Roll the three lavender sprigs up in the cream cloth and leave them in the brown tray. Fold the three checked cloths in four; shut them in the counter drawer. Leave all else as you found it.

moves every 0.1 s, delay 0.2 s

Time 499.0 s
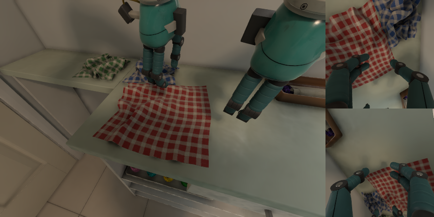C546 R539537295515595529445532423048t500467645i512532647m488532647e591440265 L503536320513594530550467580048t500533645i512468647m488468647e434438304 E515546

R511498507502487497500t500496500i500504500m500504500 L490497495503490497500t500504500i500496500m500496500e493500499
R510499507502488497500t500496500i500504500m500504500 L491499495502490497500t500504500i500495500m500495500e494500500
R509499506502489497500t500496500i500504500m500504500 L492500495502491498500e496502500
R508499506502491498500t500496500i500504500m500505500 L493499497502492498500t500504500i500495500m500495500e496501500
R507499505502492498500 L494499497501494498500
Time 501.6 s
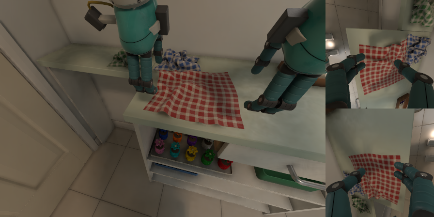C546 R547535299511591539475541412065t500458645i512541647m488541647e597437257 L495534315511591539525460588066t500542645i512459647m488459647e429438303 E515546

hold
hold
hold
E487499
E464496
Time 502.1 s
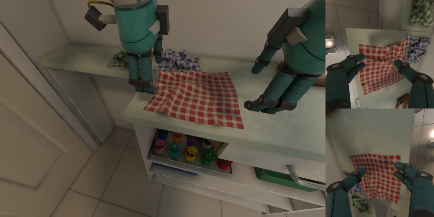C546 R546535299511591539475541412065t500458645i512541647m488541647e597437257 L495534315511591539525460588066t500542645i512459647m488459647e429438303 E515546

E443493
E441492
E459494
hold
hold
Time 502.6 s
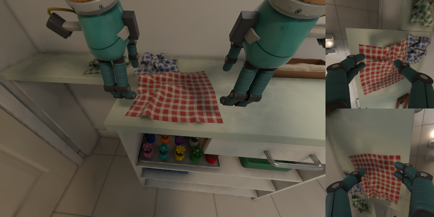C545 R531536305505591541488541409065t500458645i512541647m488541647e587437271 L478535313505591540511459591066t500542645i512459647m488459647e414438291 E504545

hold
hold
hold
hold
R499504496 L500504496
R499510492t500499500i500501500 L499509492
